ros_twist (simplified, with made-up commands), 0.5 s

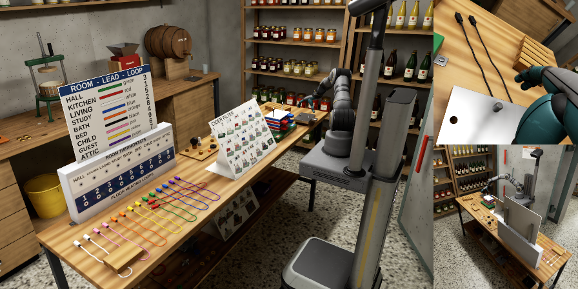R 409 -452 95, 5 16 -99, 93 -37 -1, 81, tips 13 -26 93, 18 105 94, 3 106 95. Base. Camera -319 1436 823, 55 -71 -44, -80 -60 -4

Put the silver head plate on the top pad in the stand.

twist: {linear: {x: 0.016, y: -0.014, z: -0.021}, angular: {x: -0.23, y: 0.02, z: 0.32}}
gripper: {position: 0.081}
thumb: {thumb_x: 0.000, thumb_y: 0.000, thumb_z: 0.000}
index: {index_x: 0.000, index_y: 0.000, index_z: 0.000}
middle: {middle_x: 0.000, middle_y: 0.000, middle_z: 0.000}
cmd_vel: {linear: {x: 0.000, y: 0.000}, angular: {z: 0.000}}
